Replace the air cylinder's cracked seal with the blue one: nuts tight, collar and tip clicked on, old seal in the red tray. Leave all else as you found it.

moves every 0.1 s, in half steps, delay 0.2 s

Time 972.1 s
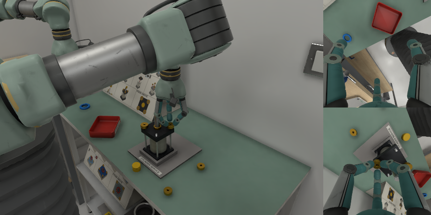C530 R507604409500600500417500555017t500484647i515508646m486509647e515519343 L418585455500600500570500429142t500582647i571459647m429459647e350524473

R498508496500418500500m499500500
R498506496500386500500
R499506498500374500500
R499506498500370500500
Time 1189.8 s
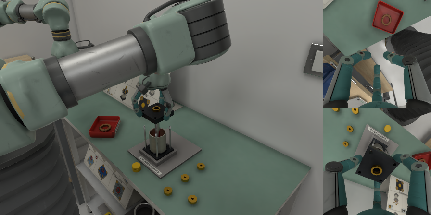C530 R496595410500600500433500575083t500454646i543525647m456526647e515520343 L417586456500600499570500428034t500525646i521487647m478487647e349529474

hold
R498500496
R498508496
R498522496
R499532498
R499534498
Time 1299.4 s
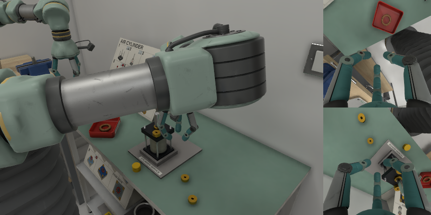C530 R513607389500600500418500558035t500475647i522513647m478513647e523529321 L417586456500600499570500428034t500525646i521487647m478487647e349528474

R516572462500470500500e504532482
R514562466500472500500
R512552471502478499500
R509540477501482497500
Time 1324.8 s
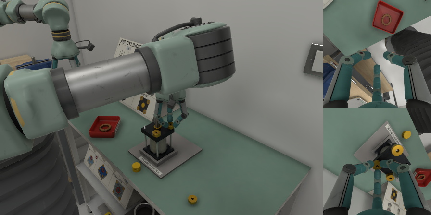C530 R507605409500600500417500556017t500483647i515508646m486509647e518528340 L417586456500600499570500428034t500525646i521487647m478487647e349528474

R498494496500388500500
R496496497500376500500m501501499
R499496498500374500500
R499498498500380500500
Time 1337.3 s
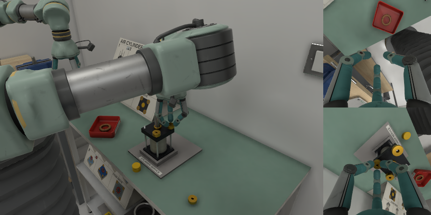C530 R508604408500600500405500531017t500484647i513508647m484508648e518528340 L417586456500600499570500428034t500525646i521487647m478487647e349528474

R498498496500380500500
R498508496500416500500
R501516497500466500500
R499514498500530500500e497508508
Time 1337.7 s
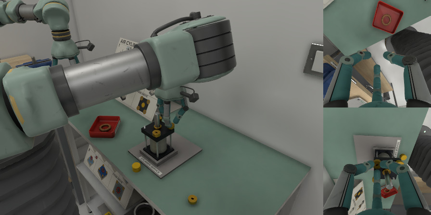C530 R507604409500600500409500459017t500484647i514508647m485508647e517526341 L417586456500600499570500428034t500525646i521487647m478487647e349528474

R499508498500582500500e499510503
R500508496500614500500t500499500
R500508496500626500500
R500506496500630500500
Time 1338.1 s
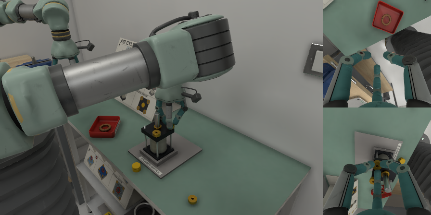C530 R507605409500600500403501478017t500484646i515508647m486509646e517527341 L416586456500600499570500428034t500525646i521487647m478487647e349529474

R500504496498622501500m499498500
R500496496498586501500t500499501i499501500
R500488496500538500500
R500488496500474500500
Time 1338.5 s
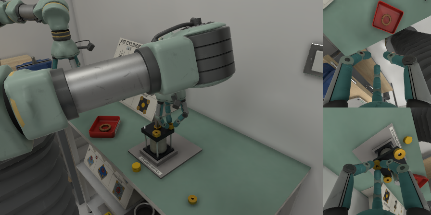C530 R507605409500600500413500549017t500484646i515508646m486509646e518529340 L417586456500600499570500428034t500525646i521487647m478487647e349529474

R500490496500420500500
R498494496500388500500t500501500m501500500
R499496498500376500500
R499496498501374502500m501501500
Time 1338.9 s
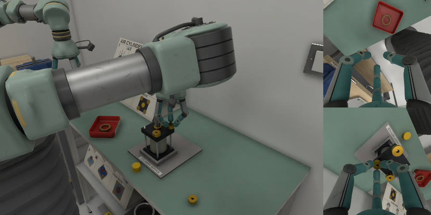C530 R508604408500600500405500531018t500483647i514509646m485507646e518527340 L417586456500600499570500428034t500525646i521487647m478487647e349529474

R499498498501380502500
R499506498500416500500
R499516498502464499500
R500516496502530499500
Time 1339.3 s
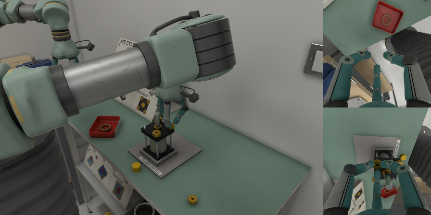C530 R508604409500600500409500459017t500484647i514509646m486508646e517525341 L417586456500600499570500428034t500525646i521487647m478487647e349529474

R500508496500582500500
R500508496498616501500
R500508496498628501500m499499501
R500508496500630500500
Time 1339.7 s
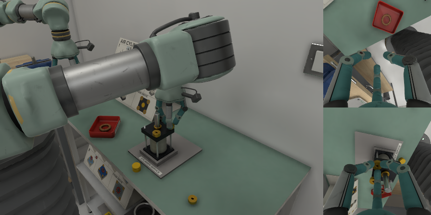C530 R508605409500600501403501477017t500484647i514508646m487509646e517527341 L416586456500600499570500428034t500525646i521487647m478487647e349529474

R500506496500622500500m498499501
R500496496500586500500
R500488496498538501500t500499499
R498488496498472501500
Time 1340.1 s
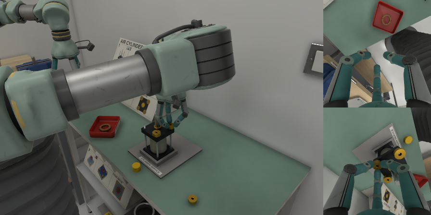C530 R508605409501600501413500550017t500484647i515508646m486509647e518530340 L417586456500600499570500428034t500525646i521487647m478487647e349529474

R498490496500420500500m500499500
R498494496500388500500
R498496496502376499500t500501500m501500499
R499496498502374499500
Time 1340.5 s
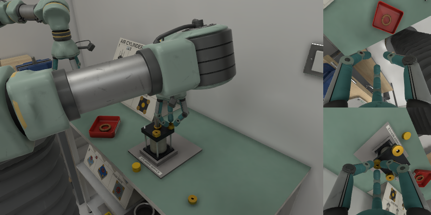C530 R508604409500600500405500531018t500483646i514509646m485508647e518528340 L417586456500600499570500428034t500525646i521487647m478487647e349529474

R498500496501380502500t500501501
R499508498500416500500t500500501
R501516497500466500500
R499514498500530500500e498508505
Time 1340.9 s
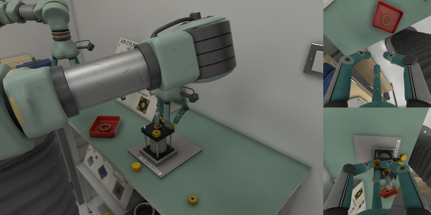C530 R508604409500600500409500459017t500484646i514509646m486508646e517526341 L417586456500600499570500428034t500525646i521487647m478487647e349529474

R500508496500582500500
R500508496500614500500m499500501
R500508496498626501500m499500502
R500508496498630501500m498500502
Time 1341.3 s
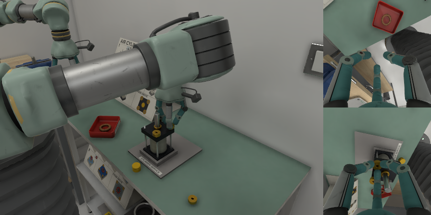C530 R507605409501600501403501477016t500484647i515508646m487508645e517527341 L416586456500600499570500428034t500525646i521487647m478487647e349529474

R500506496498624501500
R500498496500588500500
R500490496500538500500
R500488496500472500500m497499502
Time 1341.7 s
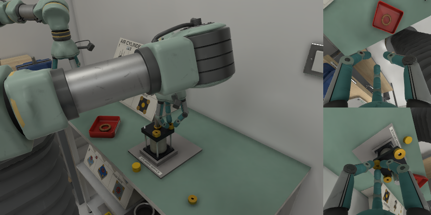C530 R508605409500600500413500550016t500484647i515508646m487509646e518529340 L417586456500600499570500428034t500525646i521487647m478487647e349529474

R498490496500420500500
R498494496500388500500m500500499
R498496496500376500500
R498496496500374500500m501500499
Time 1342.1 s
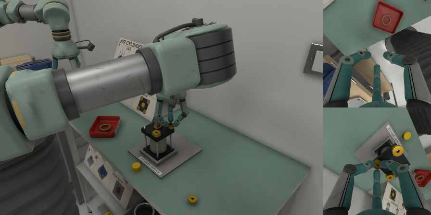C530 R508604409500600500405500532018t500483647i514509646m484508648e518527340 L417586456500600499570500428034t500525646i521487647m478487647e349529474

R499498498500380500500
R501498497500416500500
hold
hold
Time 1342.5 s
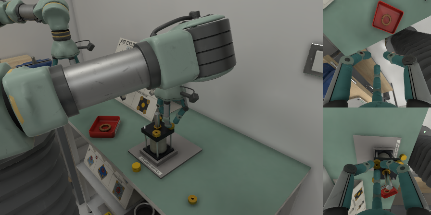C530 R507604409500600500409500459017t500483647i514509646m485508647e517525341 L417586456500600499570500428034t500525646i521487647m478487647e349528474

hold
hold
R498508496
R499516498500508500500
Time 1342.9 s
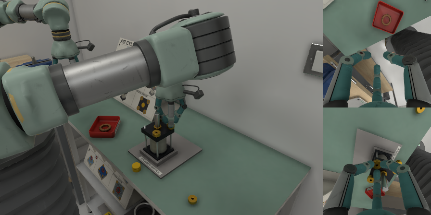C530 R508604409500600500414500449017t500483647i514509646m485508647e517525341 L417586456500600499570500428034t500525646i521487647m478487647e349528474

R499516498500542500500
R499508498500584500500
R500508496500614500500
R500508496500626500500
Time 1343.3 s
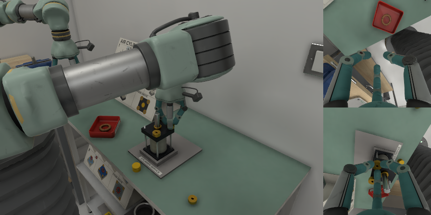C530 R507605409500600500405500469017t500484647i515508647m486509646e517527341 L416586456500600499570500428034t500525646i521487647m478487647e349528474

R500506496500628500500i499500500
R500504496498622501500
R500496496498584501500
R498488496500536500500
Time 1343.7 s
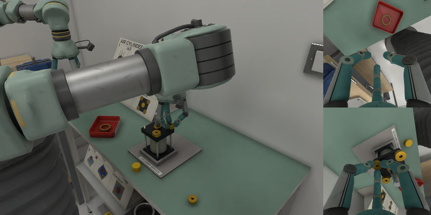C530 R508605409501600500410500543017t500484647i515508647m486509646e518530340 L417586456500600499570500428034t500525646i521487647m478487647e349529474

R498488496500472500500i498500500
R498490496500420500500
R498494496500388500500i499500500
R498496496500376500500i501500500
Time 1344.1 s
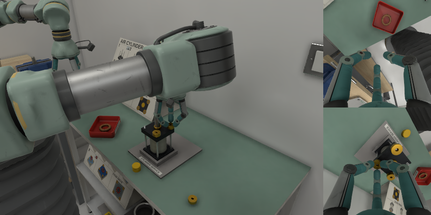C530 R508604409500600500408500540017t500483647i514508647m485508647e518529340 L417586456500600499570500428034t500525646i521487647m478487647e349529474

R499496498501374502500i501500500
R499498498501380502500
R501508497501416502500
R500516496502464499500
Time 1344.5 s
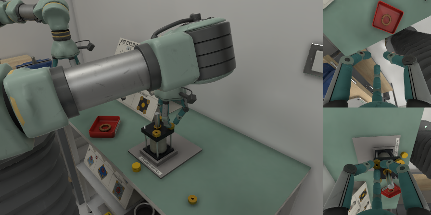C530 R507604409500600500406500466017t500483647i514508647m485508647e517526341 L417586456500600499570500428034t500525646i521487647m478487647e349528474

R498514496500530500500e499512507
R498508496500582500500e500512504
R500508496500616500500
R500508496500626500500
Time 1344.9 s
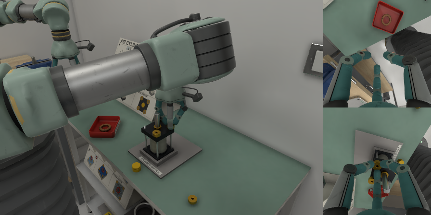C530 R507605409500600500405500469017t500483647i515508647m486509646e517527341 L416586456500600499570500428034t500525646i521487647m478487647e349528474

R500506496498630501500i498501500
R500506496498622501500m500499500
R500506496498586501500i497502500
R498506496500546500500t500501499m500497500
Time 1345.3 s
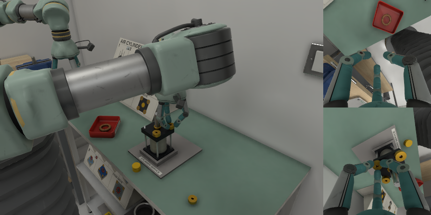C530 R508606409500600500409500543019t500483647i516507647m486510647e518530340 L417586456500600499570500428034t500525646i521487647m478487647e349528474

hold
Rt500502499i495502499
Rm501496499
R500502496t500497499i499505499m497498499
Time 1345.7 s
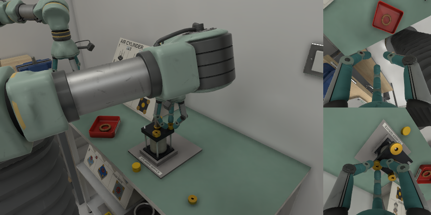C530 R508606409500600501419500559020t500482647i517507647m484510647e518530340 L417586456500600499570500428034t500525646i521487647m478487647e349528474

R500494496t500494499i502507499m495500499
R501484497500494500500t500493499i503508499m494500499
R499482498500456500500t500496500i504504500m495501499
R498486496500414500500t500499501i503499501m499502500
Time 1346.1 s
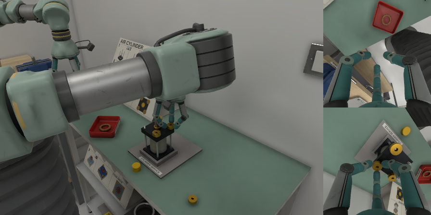C530 R508605409500600500419500559029t500477646i517513646m480509646e518530340 L417586456500600499570500428034t500525646i521487647m478487647e349528474

R498494496500384500500
R499496498500374500500
R499498498500370500500
R499500498500376500500i500499500
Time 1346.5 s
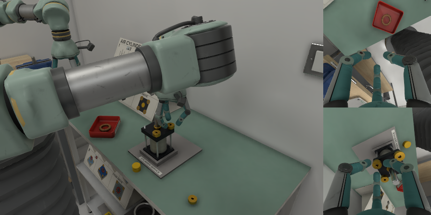C530 R508604409500600500400500502032t500476647i520513647m479511646e518527340 L417586456500600499570500428034t500525646i521487647m478487647e349528474

R501512497502414499500
R498522496502456499500
R498520496
hold
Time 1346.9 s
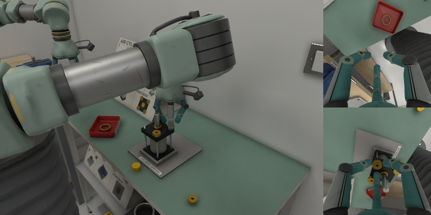C530 R508606409500600500415501447032t500476647i520512647m479511646e517527341 L417586456500600499570500428034t500525646i521487647m478487647e349528474

hold
hold
R498498496500502500500t500505500i496497500m503499500
R498498496500504500500i495497500m504498500
R501498497500506500500t500505500i495497500m504498500
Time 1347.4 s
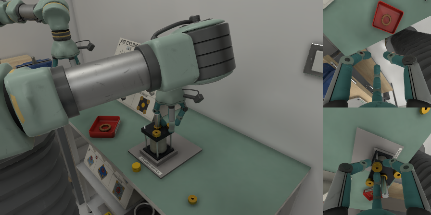C530 R508607409501600500416501446030t500477647i520511647m479511646e517527341 L417586456500600499570500428034t500525646i521487647m478487647e349528474

R501498497t500503500i495497500m504498500
R499498498500504500500t500500499i499499499m502499500
R498498496500512500500t500505498i494496497m505497498
R499498498500548500500t500509496i489494494m510494495
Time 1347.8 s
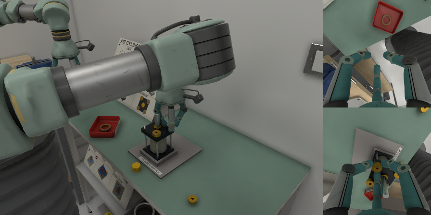C530 R508607409500600500414501449023t500480647i516509648m482510647e517528341 L417586456500600499570500428034t500525646i521487647m478487647e349528474

R501498497500588500500t500512495i485492492m513492493
R501498497500616500500
R498496496500626500500i485494492m511490493
R498496496500630500500i484495492m510489493
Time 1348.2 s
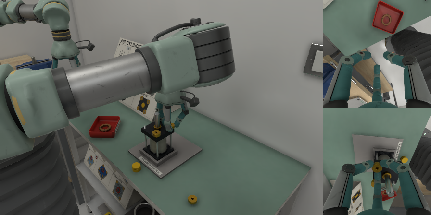C530 R508608409500600500401500489020t500482646i517507647m485512646e518529341 L417586456500600499570500428034t500525646i521487647m478487647e349528474

R498496496500624500500i484496493m509487494e500514504
R501496497500586500500i483497493
R501496497500544500500
Ri482499492m508485493
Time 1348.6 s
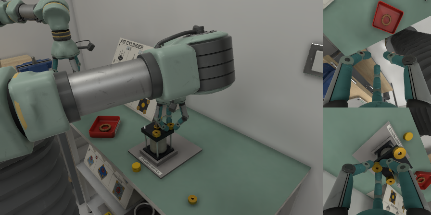C530 R507608409500600500418500557020t500482646i517506646m486512646e518531340 L417586456500600499570500428034t500525646i521487647m478487647e349528474

hold
Ri482500493m507484493
Rt500507497i488497495m508491495
R499496498t500502499i495500499m503497499
R499494498t500499500i501500500m500502500
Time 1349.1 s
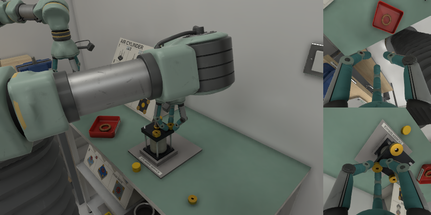C530 R508607409500600500422500562021t500482646i517505647m485512646e518532340 L417586456500600499570500428034t500525646i521487647m478487647e349528474

Rt500498500i501501500m499502500
R498492496t500497500i502502499m498502500
R498484496t500496500i502503499m497502500
R498474496t500495500i504505499m496500500
R500464491500496500500i503505500m496499500
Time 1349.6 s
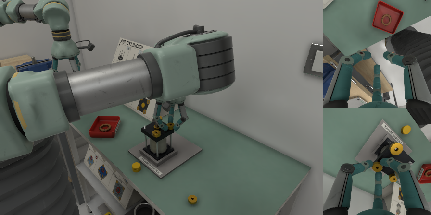C530 R508606409500600500422500562027t500479646i520507646m483515646e518531340 L417586456500600499570500428034t500525646i521487647m478487647e349528474

R502460483500490500500
R506470472500484500500m498499500
R507488467500480500500i500501500
R509504461500478500500
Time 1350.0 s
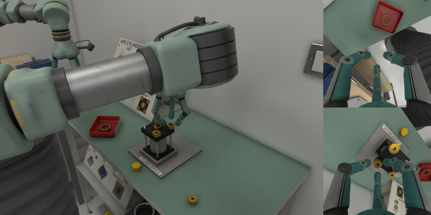C530 R508601407500600500419500558034t500475646i523512646m479513646e519527338 L417586456500600499570500428034t500525646i521487647m478487647e349528474

R509516461500474500500
R511522456500472500500
R510528450500468500500
R511530444500464500500
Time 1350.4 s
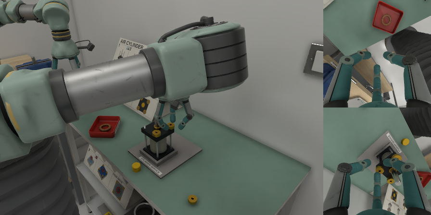C530 R510603400500600500411500545034t500475646i522512646m478513646e521527332 L417586456500600499570500428034t500525646i521487647m478487647e349528474

R513530443500464500500
R513530443500464500500
R513530443500464500500
R512532442500462500500
